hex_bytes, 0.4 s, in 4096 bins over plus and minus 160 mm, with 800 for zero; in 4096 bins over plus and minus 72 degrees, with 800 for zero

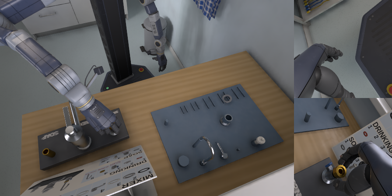R -140 593 230, 0 100 0, 81 0 -59, 33, tips 15 22 125, 24 70 125, 6 71 126, -10 41 65, -22 39 60. L 77 1070 942, -28 87 40, -50 -49 72, 96, tips 15 12 123, 21 -106 124, 4 -106 125, -13 -107 122, -28 -104 102. Base. Camera 1505, 0 86 50, 100 0 0

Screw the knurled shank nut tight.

8038008008087FE453A8F800800800800800800800800800800800800800800800800800800800800800000800800800800800800800800800800800800800800800800800800
